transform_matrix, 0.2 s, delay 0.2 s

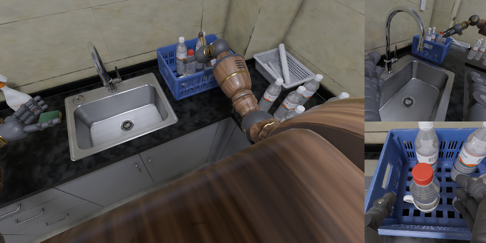R 788 -405 1025, 75 6 -66, 10 -100 1, 91, tips 0 -55 145, 23 53 147, 0 53 147, -23 54 146. L 683 273 1066, 40 -91 -7, -91 -41 12, 126, tips 0 76 145, 23 -74 147, 0 -74 147, -23 -74 147. Camera 115 -29 1594, 50 -23 -83, -41 -91 0
right matrix: 0.659 0.097 0.745 0.788 0.075 -0.995 0.063 -0.405 0.748 0.014 -0.664 1.025; gripper: 0.091; thumb: 0.000 -0.055 0.145; index: 0.023 0.053 0.147; middle: 0.000 0.053 0.147; ring: -0.023 0.054 0.146
left matrix: 0.133 -0.906 0.401 0.683 -0.017 -0.407 -0.913 0.273 0.991 0.115 -0.069 1.066; gripper: 0.126; thumb: 0.000 0.076 0.145; index: 0.023 -0.074 0.147; middle: 0.000 -0.074 0.147; ring: -0.023 -0.074 0.147

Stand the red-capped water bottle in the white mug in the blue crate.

right matrix: 0.660 0.099 0.745 0.735 0.075 -0.995 0.066 -0.410 0.748 0.012 -0.664 1.089; index: 0.023 0.054 0.147; middle: 0.000 0.054 0.147
left matrix: 0.133 -0.906 0.401 0.683 -0.017 -0.407 -0.913 0.273 0.991 0.115 -0.070 1.066
